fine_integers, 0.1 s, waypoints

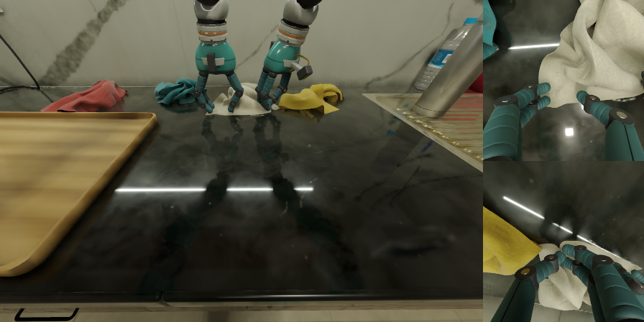R 635 -75 870, 18 17 -97, -55 83 5, 0, tips 0 -5 146, 12 6 147, -12 3 147. L 619 57 868, 9 0 -100, -11 -99 -1, 39, tips 0 29 145, 12 -28 147, -12 -28 146. Base. Head 0 42. Camera 191 0 1052, 74 0 -67, 0 -100 0
63535,-7492,87008,-8377,27925,1697,0,0,-505,14632,1152,619,14669,-1152,340,14749,61878,5731,86765,-31289,1780,-1464,3930,0,2884,14543,1152,-2757,14663,-1151,-2754,14612,0,0,0,-5,7342

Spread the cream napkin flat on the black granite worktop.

63453,-7579,86606,-8385,27948,1671,0,0,1755,13311,1152,-1080,13836,-1152,-1642,13705,61891,5697,86393,-31303,1931,-1414,3936,0,2939,14516,1151,-2759,14655,-1151,-2746,14684,5,-22,0,57,7286
